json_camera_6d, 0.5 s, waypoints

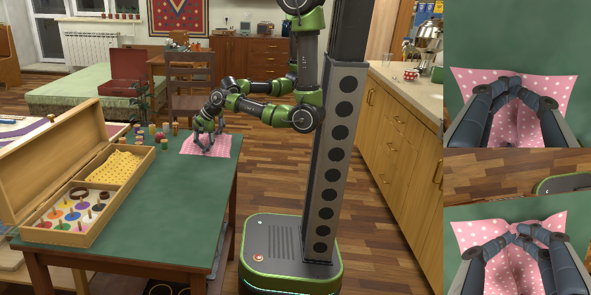R -34 -67 1570, -1 91 41, 99 8 -15, 0, tips 0 -10 141, 12 8 142, -12 -2 145. L -74 7 1395, -1 91 42, -99 -8 15, 0, tips 0 -5 141, 12 -2 144, -12 -1 144. Base. Camera 1371, 1 -91 -42
{"right": {"position": [-0.034, -0.067, 1.570], "rotation": [0.171, -0.404, 0.898, 0.985, 0.079, -0.153], "gripper": 0.000, "thumb": [0.000, -0.010, 0.141], "index": [0.012, 0.008, 0.142], "middle": [-0.012, -0.002, 0.145]}, "left": {"position": [-0.074, 0.007, 1.395], "rotation": [-0.167, 0.410, -0.897, -0.986, -0.083, 0.146], "gripper": 0.000, "thumb": [0.000, -0.005, 0.141], "index": [0.012, -0.002, 0.144], "middle": [-0.012, -0.001, 0.144]}, "base": [0.000, 0.000, 0.000]}

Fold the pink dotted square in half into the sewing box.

{"right": {"position": [-0.034, -0.067, 1.570], "rotation": [0.171, -0.404, 0.898, 0.985, 0.078, -0.153], "gripper": 0.000, "thumb": [0.000, 0.011, 0.130], "index": [0.012, 0.001, 0.139], "middle": [-0.012, -0.023, 0.132]}, "left": {"position": [-0.074, 0.004, 1.393], "rotation": [-0.167, 0.410, -0.897, -0.986, -0.082, 0.146], "gripper": 0.008, "thumb": [0.000, 0.013, 0.145], "index": [0.012, -0.012, 0.146], "middle": [-0.012, -0.012, 0.146]}, "base": [0.000, 0.000, 0.000]}
